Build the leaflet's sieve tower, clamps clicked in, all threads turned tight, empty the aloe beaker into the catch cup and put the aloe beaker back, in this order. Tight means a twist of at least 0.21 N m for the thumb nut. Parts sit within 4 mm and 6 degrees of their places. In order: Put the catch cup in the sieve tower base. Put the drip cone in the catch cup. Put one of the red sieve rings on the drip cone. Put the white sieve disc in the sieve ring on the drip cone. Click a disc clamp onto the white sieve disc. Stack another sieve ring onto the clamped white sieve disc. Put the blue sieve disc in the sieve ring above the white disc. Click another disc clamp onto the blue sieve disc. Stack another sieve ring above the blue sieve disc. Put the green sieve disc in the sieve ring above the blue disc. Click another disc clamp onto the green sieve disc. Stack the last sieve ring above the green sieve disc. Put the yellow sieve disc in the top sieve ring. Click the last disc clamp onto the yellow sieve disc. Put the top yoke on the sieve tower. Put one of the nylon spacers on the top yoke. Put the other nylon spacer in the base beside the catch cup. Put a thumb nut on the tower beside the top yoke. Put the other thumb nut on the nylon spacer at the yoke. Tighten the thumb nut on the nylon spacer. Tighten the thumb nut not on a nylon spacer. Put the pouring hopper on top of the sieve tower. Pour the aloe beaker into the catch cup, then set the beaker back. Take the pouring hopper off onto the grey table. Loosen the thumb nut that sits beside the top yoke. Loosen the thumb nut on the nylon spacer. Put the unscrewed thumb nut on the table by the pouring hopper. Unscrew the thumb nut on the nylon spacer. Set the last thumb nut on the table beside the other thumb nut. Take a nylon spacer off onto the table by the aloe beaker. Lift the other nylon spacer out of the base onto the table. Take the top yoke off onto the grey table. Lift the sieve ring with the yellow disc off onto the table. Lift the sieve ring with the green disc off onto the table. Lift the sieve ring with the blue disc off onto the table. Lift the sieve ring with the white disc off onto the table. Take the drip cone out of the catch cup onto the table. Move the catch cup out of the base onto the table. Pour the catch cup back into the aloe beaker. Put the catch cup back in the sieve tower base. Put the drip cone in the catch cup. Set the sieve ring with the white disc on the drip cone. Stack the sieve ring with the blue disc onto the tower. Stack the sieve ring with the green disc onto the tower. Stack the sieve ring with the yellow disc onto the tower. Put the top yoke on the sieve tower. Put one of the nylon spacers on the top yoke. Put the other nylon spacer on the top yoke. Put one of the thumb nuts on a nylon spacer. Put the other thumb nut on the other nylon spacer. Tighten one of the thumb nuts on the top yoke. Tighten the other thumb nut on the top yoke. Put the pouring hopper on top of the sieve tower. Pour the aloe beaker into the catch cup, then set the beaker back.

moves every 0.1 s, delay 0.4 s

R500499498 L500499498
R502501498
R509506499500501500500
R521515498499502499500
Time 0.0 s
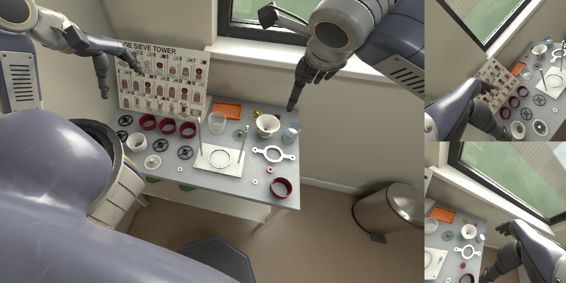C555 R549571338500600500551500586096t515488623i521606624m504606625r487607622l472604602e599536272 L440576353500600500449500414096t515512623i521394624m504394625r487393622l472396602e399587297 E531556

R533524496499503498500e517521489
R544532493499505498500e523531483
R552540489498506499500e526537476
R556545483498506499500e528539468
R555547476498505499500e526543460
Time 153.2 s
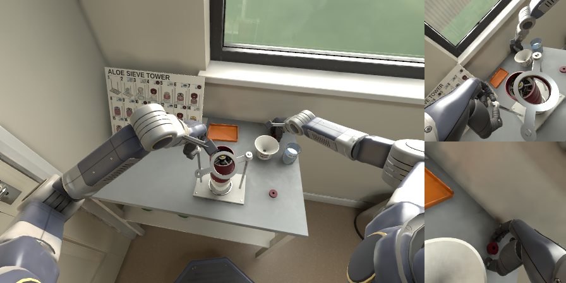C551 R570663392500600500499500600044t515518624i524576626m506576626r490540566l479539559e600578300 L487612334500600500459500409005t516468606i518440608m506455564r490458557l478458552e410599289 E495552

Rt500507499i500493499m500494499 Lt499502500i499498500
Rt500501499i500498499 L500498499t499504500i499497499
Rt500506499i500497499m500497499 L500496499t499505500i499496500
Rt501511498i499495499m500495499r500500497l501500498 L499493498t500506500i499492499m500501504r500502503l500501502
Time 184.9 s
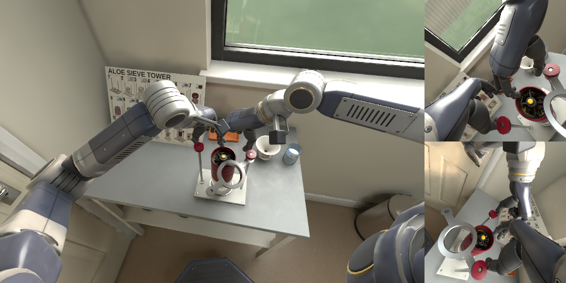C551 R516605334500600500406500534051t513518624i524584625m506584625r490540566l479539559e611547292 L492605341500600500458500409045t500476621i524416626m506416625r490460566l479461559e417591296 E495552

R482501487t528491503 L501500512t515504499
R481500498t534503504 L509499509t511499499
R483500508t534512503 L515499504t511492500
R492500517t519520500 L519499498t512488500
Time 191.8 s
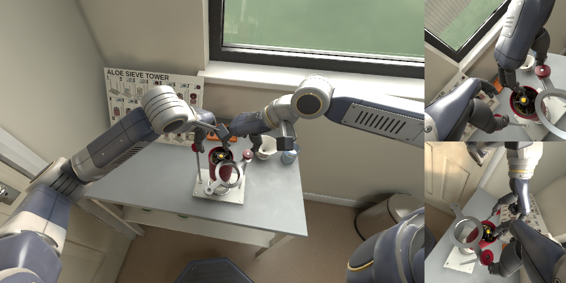C551 R518606331500600501406500533060t504509623i524584625m506584625r490540566l479539559e612548290 L491606340500600500459500409056t526487624i524416626m506416625r490460566l479461559e413593296 E495552

R499501519t502506500 L517500507t488484501
R509501519t499504500 L519500500t490479501e509496507
R516501516t495502500 L517500495t491475501
R520502508t492498501e508501489 L507500492t490474500
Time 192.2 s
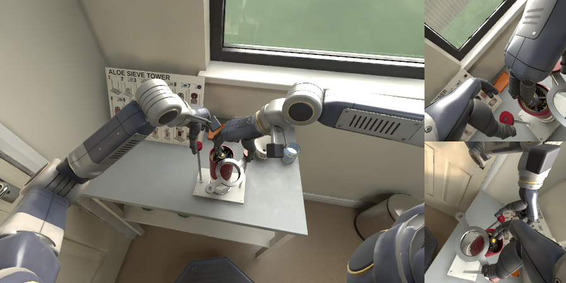C551 R513606329500600500406500533065t517504624i524584625m506584625r490540566l479539559e610545296 L489606345499600499458499409077t527508623i524416626m506416625r490460566l479461559e414593298 E495552

R520503498t489490501e509500486 L496501490t489477498
R514503485t490483501 L486500493t490480498
R505502477t496479501 L481499499
R494500476t503483500 L479499508t487489498
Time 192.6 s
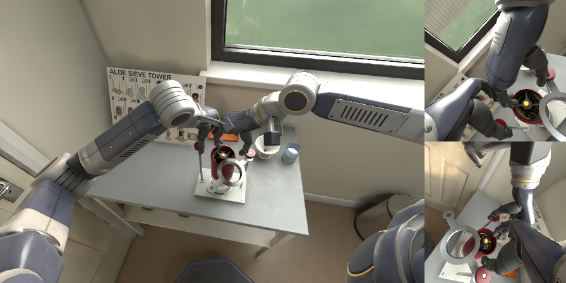C551 R514606335500600500406500534049t525519624i524584625m506584625r490540566l479539559e610548297 L495606343500600500459500409071t520501624i524416626m506416625r490460566l479461559e418591300 E495552

R485500481t509490500 L480500516t484493498
R479500494t509497500 L485500521t483494499
R481500506t505503501 L493500523t479491499
R489501515t502507501e491500511 L503500519t477483499
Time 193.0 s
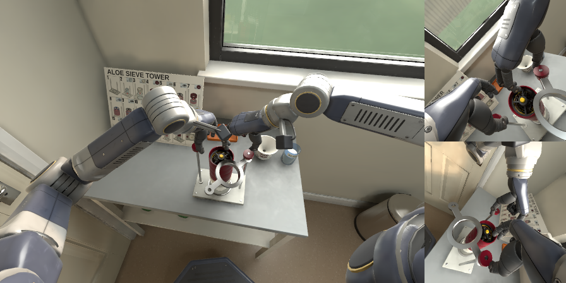C551 R518606331500600500406500533058t505511624i524584625m506584625r490540566l479539559e612547290 L492606339500600499459499409054t522485624i524416626m506416625r490460566l479461559e414593297 E495552

R498502521t500509501e496502506 L512500514t476476499
R507502522t497510500 L520500507t478472498
R514502519t491509500 L518501499t480470497
R519502511t488502500 L503501486t481478495e498501499
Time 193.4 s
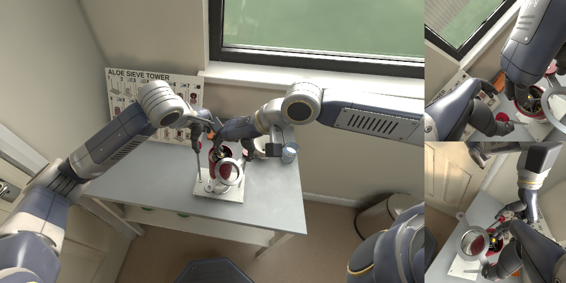C551 R512606329500600500406500533068t516500624i524584625m506584625r490540566l479539559e609545297 L490606344500600499459499409071t528501624i524416626m506416625r490460566l479461559e413593299 E495552

R521502497t485492500 L490500477t495496499e487505491
R519501481t490488500 L478499481t500510502e480507486
R514499474t495487500 L473499488t500519504
R505498482t500490500 L478501492t498529505
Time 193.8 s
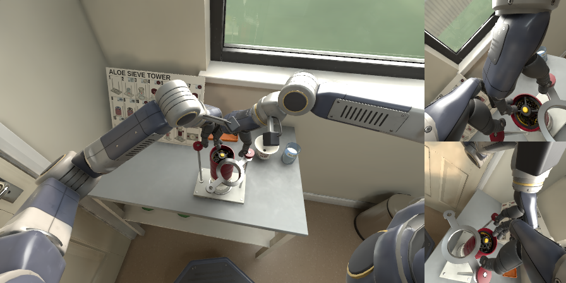C551 R513606335499600500406500534049t526519624i524584625m506584625r490540566l479539559e609547297 L497606344499600500460500408050t509481623i524416626m506416625r490460566l479461559e420591301 E495552

R497498494t504497500 L484503496t495535505
Rt506500500 L487504499t491540505
Rt505502500 Lt488535500
Lt496511499
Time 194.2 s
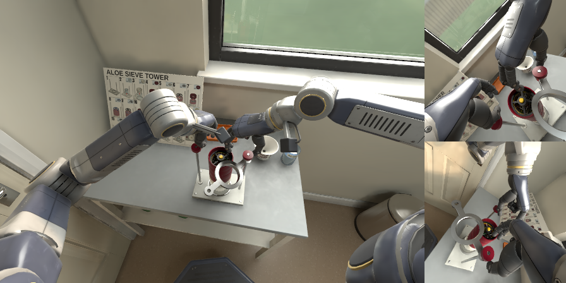C551 R520607329500600500406500533058t509511624i524584625m506584625r490540566l479539559e613548287 L491606337500600500459501409029t517460619i524416626m506416625r490460566l479461559e412593295 E495552

Lt501496500
Rt501502500 Lt503489501
Lt503491501
hold
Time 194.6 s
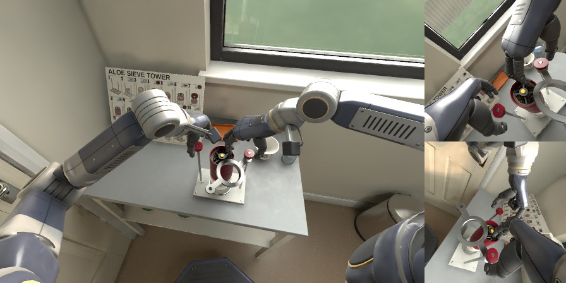C551 R521606329500600500406500533061t514508624i524584625m506584625r490540566l479539559e615548287 L488607337500600500459500409067t513498624i524416626m506416625r490460566l479461559e412594295 E495552

hold
hold
L498500499
hold
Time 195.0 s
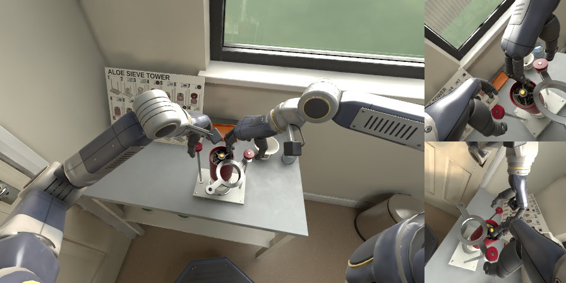C551 R521606329500600500406500533060t515509624i524584625m506584625r490540566l479539559e615548287 L489606337499600500459500409062t514493624i524416626m506416625r490460566l479461559e412594295 E495552

hold
R506499495t500503500i500498500m500498500 L496498494i500501500m500502500
R511498492t500511500i500489500m500490500 L493497490t500491500i500510500m500510500
R508498494t500513500i500487500m500488500 L494498491t500489500i500512500m500512500
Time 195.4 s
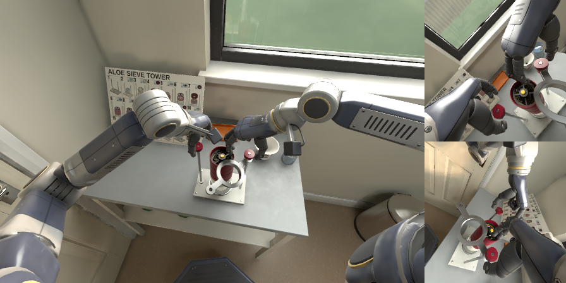C551 R521606329500600500406500533060t515509624i524584625m506584625r490540566l479539559e615548287 L489607337500600500459500409061t515491625i524416626m506416625r490460566l479461559e412594294 E495552

Rt500512500i500488500m500488500 Lt500489500i500512500m500512500
Rt500510500i500490500m500489500 Lt500489500i500512500m500511500
Rt500508500i500496500m500495500 L500500500t500490500i500506500m500505500
Rt500502500i500496500m500495500 Lt500495500i500505500m500505500
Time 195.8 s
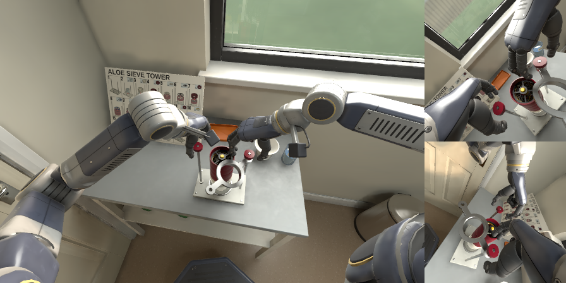C551 R524606327500600500406500533054t515512624i524581625m506581625r490540566l479539559e617548283 L487606335500600500459500409057t515490625i524418626m506418625r490460566l479461559e411594293 E495552

R500499498t500498500i499500500m500499499 Lt500499499i500502499m500501499
Rt500502499i499498500m500497499r500500499 Lt501497498i499504498m500503498r500500498l500500498
Rt500507498i499497499m500495498r500500497l500500498 Lt501493497i499505498m500504498r500500497
Rt500509498i500496499m500494498l501500497 Lt500497499i499503499m500501499l501500497
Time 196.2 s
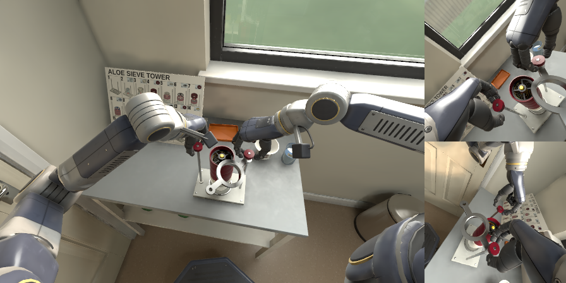C551 R524606327500600500406500533026t515526624i524567625m506568626r490540566l479539559e617549283 L487606334500600500459500409028t515476625i524432626m506433625r490460566l479461559e410595293 E495552

Rt500506499i500497499m500495498r500500497 Lt500496499i500505499m500502500r500500497
Rt500506499m500494498r500500497l501501497 Lr500500497l501500498
Rt500507499i500497499r500500497 Ll500500498
Rr500500497l500500498 L500498498m500502500r500500497l500500498
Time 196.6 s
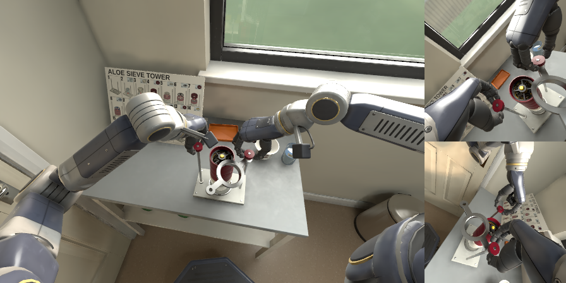C551 R525606327500600500406500533024t515527624i523565625m506567625r490540564l479539558e617548283 L487606334500600500459500409024t515473623i523433625m506436624r490460564l479461557e411595293 E495552

R500499498r500500497l500500498 Ll500500498
Rt501508498m500493498l500500498 Li499505499r500499497l500499498
Ri499496499r500501497l500501498 Lt501494499i499506499m500503499l500499498
Rl500501498 Lt501496499i499505499
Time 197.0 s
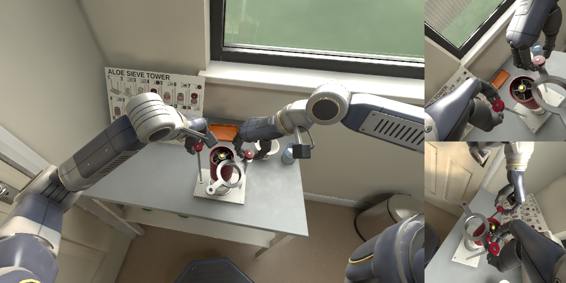C551 R525606327500600500406500533023t515527624i524565625m506567625r490540561l479540555e617548283 L487606334500600500459500409024t515473623i524434625m506436624r490460561l479461555e411595293 E495552

Lt501495499i499506499r500499499l500499499
Rt502520494i499490498m499487495r499502500l500501500 L500499498t502483496i499511497m500508497r499498500l500499500
R500500499t504537484i498482494m499479491r499501501 Lt504467487i498520493m499516492
Rt506546474i497476490m499474486r499501500 L500500498t506454476i496527489m499523488
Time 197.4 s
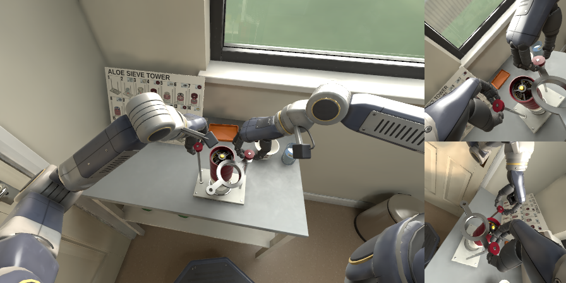C551 R525606327500600500406500533023t516528624i524565625m506567625r490541558l479540553e617548282 L487606334500600500459500409023t515473623i524434625m506436625r490459558l479460552e411595293 E495552

Rt506546474l500500499 Lt507455475i496527488r500499499
R499500499500508500500m500473486r500501499e500489499 L500499499500508500500t508455475i497530488m500522489l500500499
R499500500500522500500t504541478i494483493m501474487r500501499 L500499499500522500500t505459479i502528489m501518491r500499498
R499499500500531500500t502536482i494486494m502478490r500501499e497480499 L501499499500531500500t503457477i502529488
R499500499500533500500t500531487i495488496m502481492l500501500e498497504 L501500498500534499500t500462481i500526490m502513493
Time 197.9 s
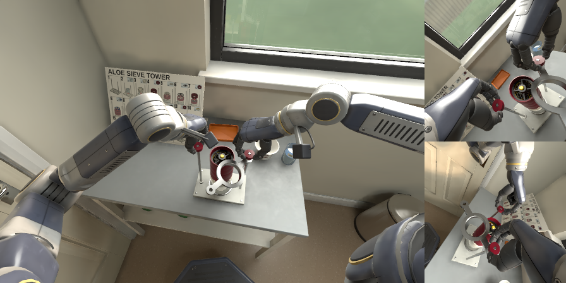C551 R525606327500600500406500533018t516530623i526560624m505566625r490542557l478541552e617549283 L487606334500600500459500409019t515471623i520434625m504439623r490458558l478459552e411595293 E495552

R500500499500534500500t499524491i497490497m501484494r500500499l500501499e494508513 L502500498500534499500t500470487i497521493m504507497l500499499
R501500500499534500500t499517495i498495499m499488496r500501498 L502499497500535500500t505479493i493517495m504501500r500500499
R501501500499535500500t499513496i498496499m500489496r500500499 L503499496500536500500t504488497i497514496m502499501
R501500499500536499500 L503500495500536500500t503495499i497512497m501496502
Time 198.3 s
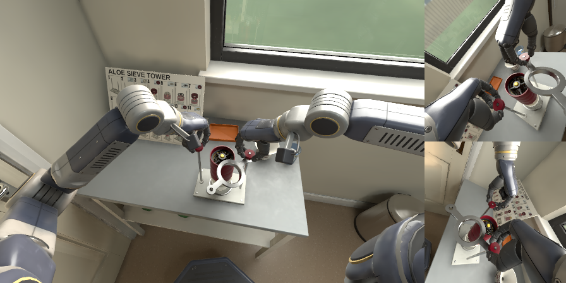C551 R525606327500600500422500562018t518530623i525560624m506566625r490543556l478541551e617542282 L487606335499600500431499427013t514469623i528434626m502446621r490457556l478459551e408595291 E495552

R502500499500536499500t500516495i498495498m500488495e471497538 L502500495500536500500t502497499i497511497m501495502
R502500499500535500500t500521493i498492497m500485494l501500501 L502500494499536500500t502499500i497510497m501494502
R502500498500529499500t501523492i498491497m500484494 L501500494499530500500t502497499i497511497m501496502r500500501l501501501
R502500498500515499500t501532487i497487495m500480491 L500500494500516501500t503491498i496516496m501501500
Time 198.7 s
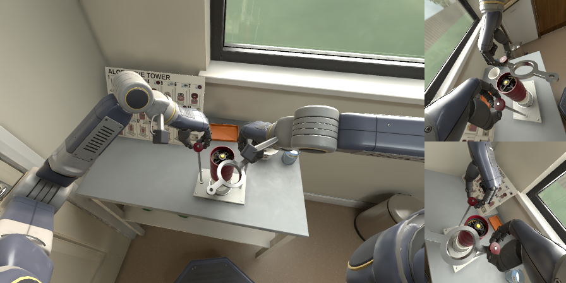C551 R524606327499600499462501593020t516529624i524561625m506566626r490543555l478542550e614543288 L487606335500600501405500470016t514469623i526432626m505443623r490457555l478458550e406593291 E495552

Rt502533486i497486495 L500499494500505501500t504482494i496519494m501505498
Rt501533486i497487495 Lt505476492i496522493m501507497
Rt501531488i497488496m498481492 L499500494t506477492
Rt500518495i498493498m499489496 Lt504487497i497512497m500503499
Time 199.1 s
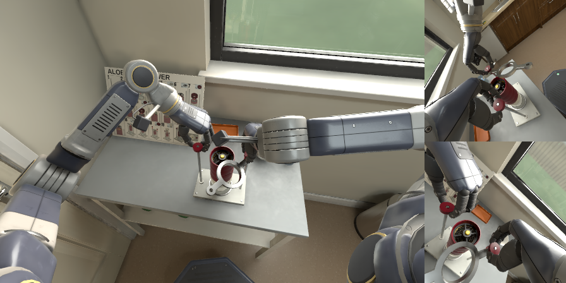C551 R524606327499600500506500600019t517529624i524561624m506566626r490543555l478542551e601543303 L488606335501600500401501515019t513470623i525433626m505440624r490457556l478458551e410589296 E495552

Rt500502500i500499500m500499500 L499499494t501500500i499501500m499500500
R502499497499491499500t500498500i500501500m501501500e510498490 L499499494499491501500t501502500i499498500m500498500e494500496
R502500497499471499500t500497500i500502500m501503500 L499499495499472501500t501503500i499497500m500497500e486506488
R501500497499458500500t499497499i500503499m501504499 L499499495500458500500t501504500i499496500m501496500
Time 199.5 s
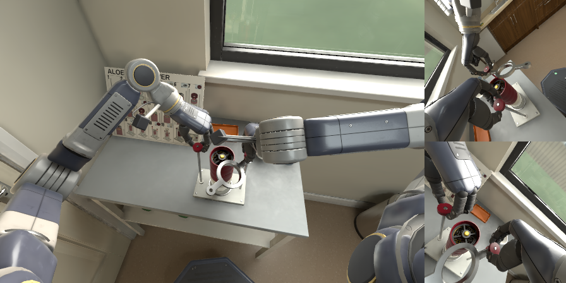C551 R524606327499600500507500600019t517529624i524561625m506565626r490543556l478542551e600543304 L488606335501600501401500516017t512469623i526434626m505442623r490457556l478459551e411588296 E495552

R501499497500457500500t498494500i500508500m501507500r500499502l500499501e532501457 L500499496500457500500t501507500i499493499m501491500r500501502l500501501
R500499498500459501500t498494500i499509500m500506500r500498504l500498503e520491465 L500500497500460500500t502508500i499495499m501489500r500502503
R500500500500462501500i499509500m499503500r500497505l501498506 L499500499500462500500t502506501i499498499m502489501r500503504l501502505
R500499501501464501500i499504500r500499506l500499504 L499500501500464500500t502502501m501495501r500501506l501501504
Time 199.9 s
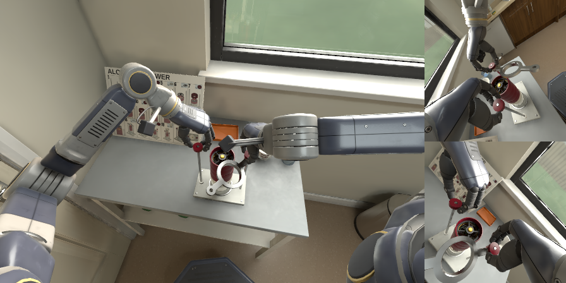C551 R524606327501600499480501598025t518526624i525564625m507568626r490543556l478542551e606542298 L487606334500600500401500489023t512473624i525431627m504438624r490457556l478459551e408589294 E495552

R499499501501464501500t499500500 L500500500500465500500r500501505
R499498500500473502500t499500500i500499500r500500502l500500502e504526499 L500500499500473500500m500501500r500500504l500500502
R500498499500487501500r500500502 L500499499501487500500l500500502
R500499499r500500502 Lr500500502
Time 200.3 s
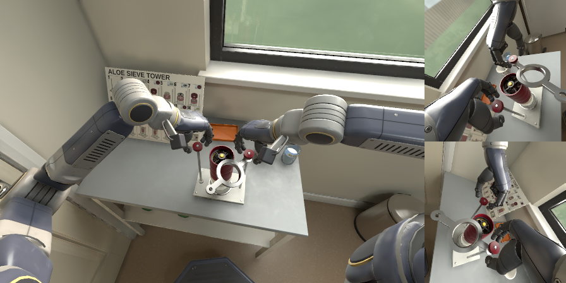C551 R525606327501600499429502570039t516520624i524574625m507574626r490541560l478540555e615541285 L487606335500600500424500435040t514480624i524426625m506426625r490460560l478460554e405593291 E495552

Rr500500502l501500502 L499499498500500500500i500501500l500500502
Rr500500502
hold
Rl500499501 L500500499l501500501
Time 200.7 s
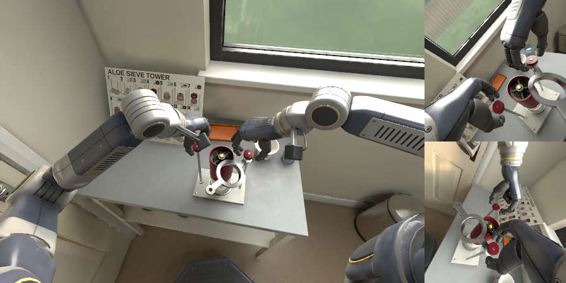C551 R524606327500600499411500545039t515520624i524574625m506574625r490541564l478540557e617549282 L487606335500600500448500415039t515480625i524426625m506426625r490460565l478461557e408593292 E495552

R500500499 L500501499
hold
R499500499
hold
hold
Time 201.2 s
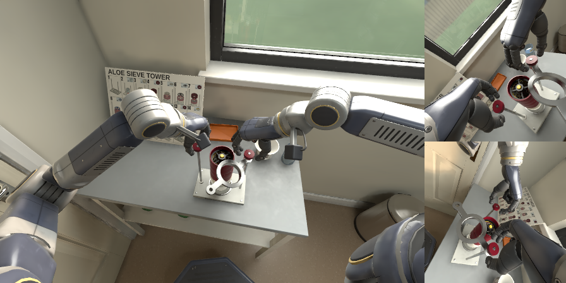C551 R524606328500600500411500545039t515520624i524574625m506574625r490541566l479540559e617549282 L487606335500600500448500415038t515480625i524427625m506426625r490460566l478461559e408593292 E495552

R500500499t500504500i500497500m500495500 L499500499t500495500i500504500m500504500
R501500498t500511500i500489500m500489500 L498500498t500489500i500510500m500511500
Rt500508500i500492501m500492500 L499500498t501487497i499506499m500505499r500500499l500500499
R499500498t501512497i499495499m500494498r500500499l501500499 Lt500498500i500503500m500502500r500500501l500500501
Rt503529489i498488496m499486493r500500497l501500497 Lt500496499i499503499m500501500
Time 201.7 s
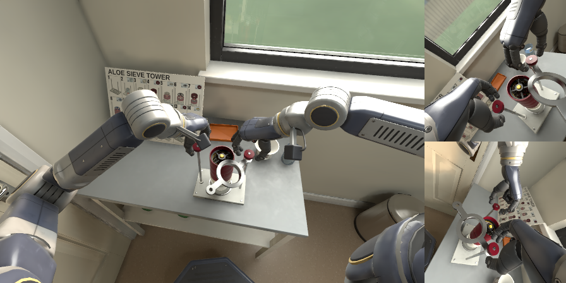C551 R524606328500600500411500545039t515520624i524574625m506574625r490541566l478539560e617549283 L487606335500600500448500415038t515480625i524427625m506426625r490460566l479461559e408593292 E495552

R499500499500501500500t506545476i497479491m499478488 L500499499500502500500t502476493i499514497m499512497r500500499l500500499
R499499499500510500500t507547474i497478491m499477488r500500497 L499499499500511500500t505458480i497523492m499521491r500500497l500500497
R499499499500521500500t507547473i497477491m499475488r500500497l501500497 L499499499500521500500t508450471i496527489m499523488l501500497
R498499499500526500500 L499499499500525500500t507453473i496525490m499521489r500500497l501500497
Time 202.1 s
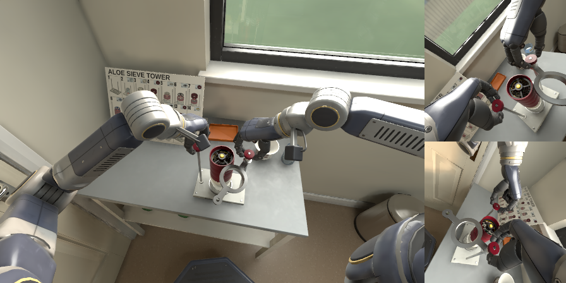C551 R525606328500600500411500545024t515527624i524566625m506566625r490541566l479539559e618549282 L487606334500600500448500415026t515473624i524432625m506433625r490460566l479461559e408594292 E495552

R499499500500527500500t509545475i496479492r500500497 L499499500500526500500t507455476m499521490r500500497e493496498
R500499500500527500500t510541479i496485494m498477490r500500497l500500498 L499499500500526499500t504458478m501519491l500500498
R500500501500527500500t512536484i497489496m498480491l500500498e493510517 L500499500500526499500t501462482i499523492m503515493r500500497l500500498
R502499502500527499500t516529489i498492497m497483493r500501497l500501498 L501500499500526500500t499468486i499519493m501513494l500500498
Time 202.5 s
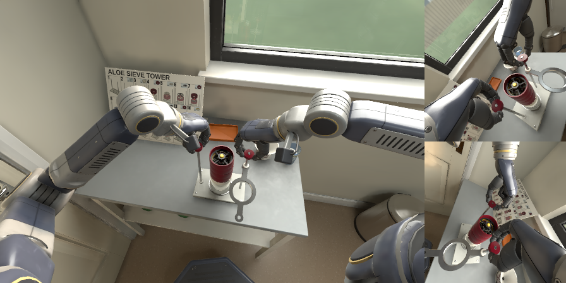C551 R525607327500600499421501562020t513530623i525563624m507567625r490540562l479539556e617546282 L487606334499600500431500428021t515471624i520433625m506436624r490460564l479461557e406594291 E495552

R502499501500528499500t518524492i498496498m497485494 L501500498500527501500t497475490i498516495m499510495r500500497l500499498
R502500502500528499500t519519494i498498499m497487495l500501499 L500499498500527500500t497480493i498513496m500508497r500499497l500499498
R501499501500528500500t518517495m499487495r499501499l500501499 L500499499500526500500t499483495i498511497m501507497l500499498
R501499500500528500500t518523492i498493498m499484494 L500500499501526500500t501483495m501508497e508490512
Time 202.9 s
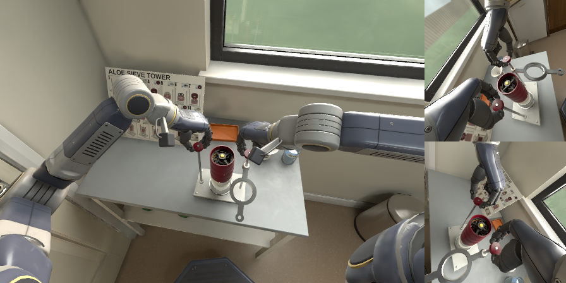C551 R524607327499600499451500587019t505530623i524561624m509568626r490540559l479539553e615543287 L487606335500600500409500459020t517470624i524433626m506437625r490460560l479461554e405592290 E495552

R502500500500526499500t510530488i498489497m499481492r500501499l500501499 L500500499501524500500t502479493i498513496m500510496r499499499l500499499
R504500499500517499500t502534483i498485494m498476488r500502499 L500499499500515500500t503475491i497515495m499512495
Rt496527487m498475488 Lt503470488i497518494m499515494r500499499
Rt493515493i498489496m499481492 L500499498t503468486i497520493m500516493r500498499
